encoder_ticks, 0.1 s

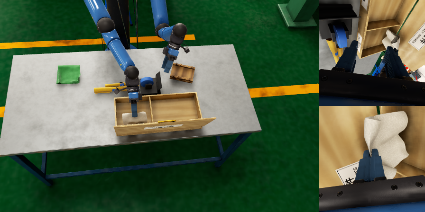R joints -19 66 23 -27 -42 -56, 883 -7 1008, 79 -4 -61, -61 3 -79, 4. L joints 8 35 106 28 -110 -87, 654 200 1079, 51 -37 -78, 84 1 54, 54. Torso joints 636. Base. Camera 1534 -88 2312, -46 15 -88, 18 98 8
1830,2798,2313,1746,1570,1414,4,2141,2452,3260,2364,799,1056,54,636,0,0,2048

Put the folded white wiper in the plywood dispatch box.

1829,2785,2316,1739,1582,1424,0,2141,2452,3260,2364,799,1056,54,636,0,0,2048
